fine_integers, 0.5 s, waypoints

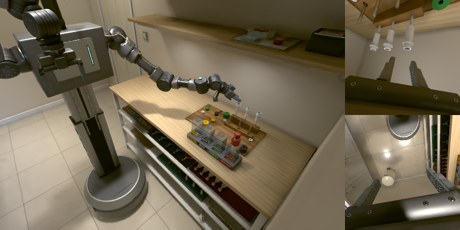R 373 -103 510, 0 0 -100, 0 100 0, 110. L 642 735 205, 47 65 -60, -80 60 2, 36. Base. Camera 1085 -205 819, -60 52 -61, 67 74 -2
37320,-10265,51022,11,31412,5,11000,64181,73470,20508,-10099,20330,5254,3580,0,0,0

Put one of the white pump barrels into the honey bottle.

37298,-10306,51023,11,31421,4,11000,64632,75305,20701,-10622,19679,5526,3580,5,0,3
